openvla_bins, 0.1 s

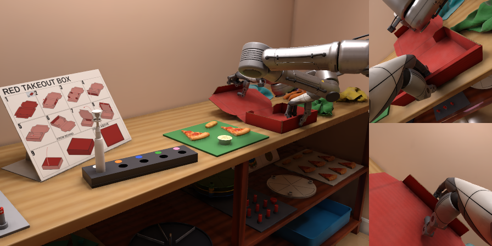R 244 -162 1807, -43 64 63, -68 -69 23, 28, tips 15 19 122, 17 80 123, 7 47 80, -11 44 72. L 487 0 1548, 0 95 30, 67 22 -71, 3, tips 18 -43 132, 24 -62 134, 6 -64 135, -11 -64 130. Base. Camera 1360, 0 -96 -30

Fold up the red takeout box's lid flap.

126 120 129 122 131 120 59 128 128 128 128 128 128 128 128 128 128 128 128 128 128 128 128 128 128 0 128 128 128 128 128 128 128 128 128 128 128 128 128 128 128
